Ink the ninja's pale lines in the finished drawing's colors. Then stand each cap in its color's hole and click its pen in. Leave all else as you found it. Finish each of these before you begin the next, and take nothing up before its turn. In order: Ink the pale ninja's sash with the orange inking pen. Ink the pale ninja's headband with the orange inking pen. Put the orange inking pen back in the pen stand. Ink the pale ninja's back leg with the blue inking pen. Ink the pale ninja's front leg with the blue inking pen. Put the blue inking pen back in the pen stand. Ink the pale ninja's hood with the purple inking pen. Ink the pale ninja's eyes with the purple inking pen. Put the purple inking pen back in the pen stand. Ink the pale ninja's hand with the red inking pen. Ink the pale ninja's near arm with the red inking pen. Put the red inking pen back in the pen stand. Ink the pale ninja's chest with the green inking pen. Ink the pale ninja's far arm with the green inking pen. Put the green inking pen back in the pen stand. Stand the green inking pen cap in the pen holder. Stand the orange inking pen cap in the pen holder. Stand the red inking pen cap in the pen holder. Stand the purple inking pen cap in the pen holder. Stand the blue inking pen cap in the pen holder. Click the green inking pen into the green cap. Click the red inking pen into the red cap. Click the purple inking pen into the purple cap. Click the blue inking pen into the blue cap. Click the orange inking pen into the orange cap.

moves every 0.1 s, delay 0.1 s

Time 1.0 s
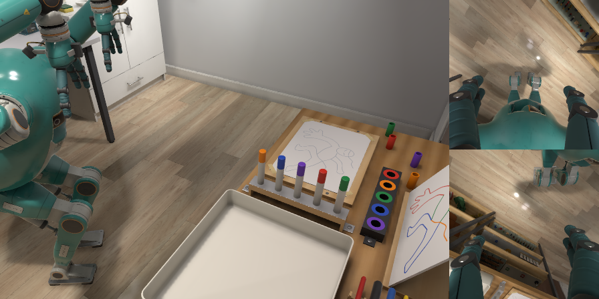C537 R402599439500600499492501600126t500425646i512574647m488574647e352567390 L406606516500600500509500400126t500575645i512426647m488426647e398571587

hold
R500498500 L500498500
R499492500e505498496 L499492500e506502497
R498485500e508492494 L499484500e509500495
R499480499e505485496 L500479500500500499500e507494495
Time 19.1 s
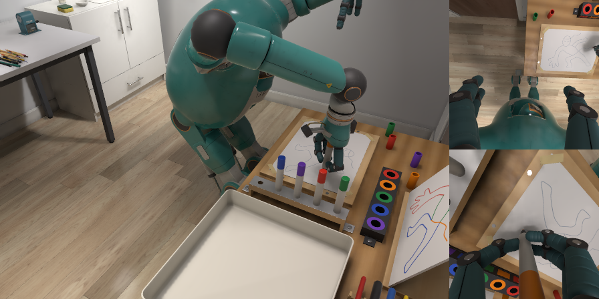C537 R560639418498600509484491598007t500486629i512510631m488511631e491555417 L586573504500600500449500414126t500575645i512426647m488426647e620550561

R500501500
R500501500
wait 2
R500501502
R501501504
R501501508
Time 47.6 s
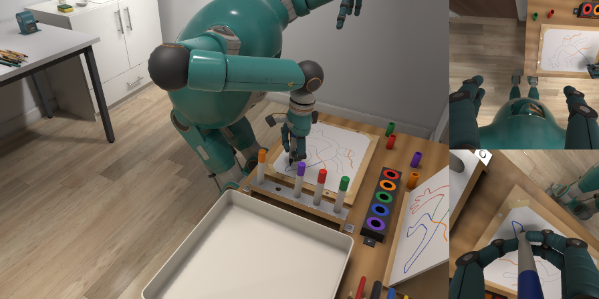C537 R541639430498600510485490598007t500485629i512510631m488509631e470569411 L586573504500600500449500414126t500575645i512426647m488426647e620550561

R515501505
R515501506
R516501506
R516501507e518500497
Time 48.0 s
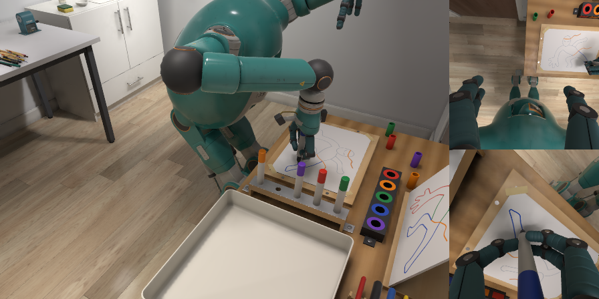C537 R547639432498600510485490598007t500485629i512510631m488509631e477570409 L586573504500600500449500414126t500575645i512426647m488426647e620550561

R514501507i500483488e517499498
R513501508e515500498
R512501509t500514491i500484489m500487491e514502498
R511501510t500516490i500483488m500486490e514500499
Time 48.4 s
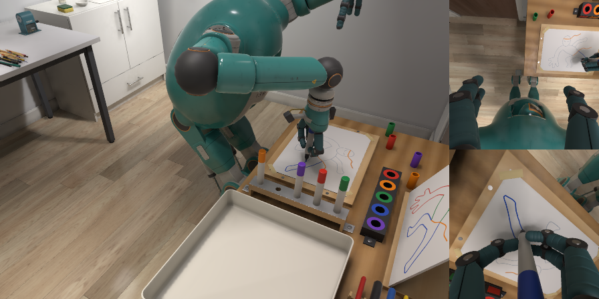C537 R553639435498600509485490598007t500485629i512510631m488509631e484570407 L586573504500600500449500414126t500575645i512426647m488426647e620550561

R509501510e512501499
R508501509e510501499
R504501508t500514492i500484489m500487492
R502501509t500516490i500483488m500486490
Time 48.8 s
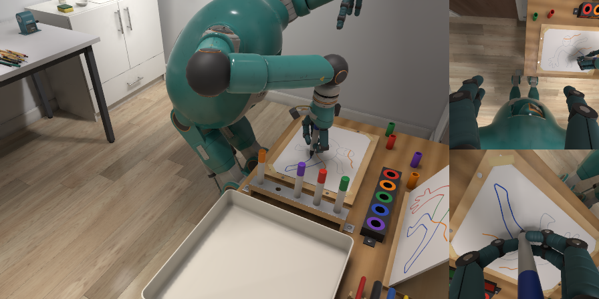C537 R557639438498600509485491598007t500485629i512510631m488509631e489571407 L586573504500600500449500414126t500575645i512426647m488426647e620550561

R500501511
R500501514
R500501514
R499501512
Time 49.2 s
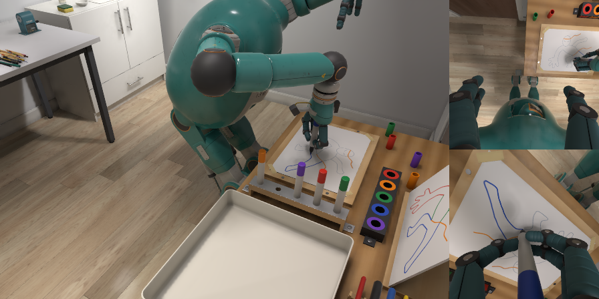C537 R557639442498600509485491598007t500485629i512510631m488509631e491571407 L586573504500600500449500414126t500575645i512426647m488426647e620550561

R498501509
R496501507
R494501505
R492501502
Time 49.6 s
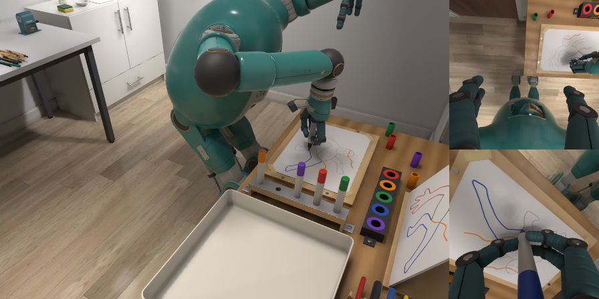C537 R557639447499600509485491598007t500485629i512510631m488509631e492571407 L586573504500600500449500414126t500575645i512426647m488426647e620550561

R490501499
R487501498
R486501499
R487501501
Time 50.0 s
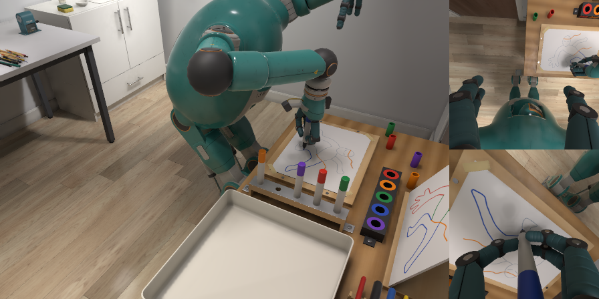C537 R553639447499600509485491598007t500485629i512510631m488509631e488570407 L586573504500600500449500414126t500575645i512426647m488426647e620550561

R490501502
R492501503
R494501504
R497501505
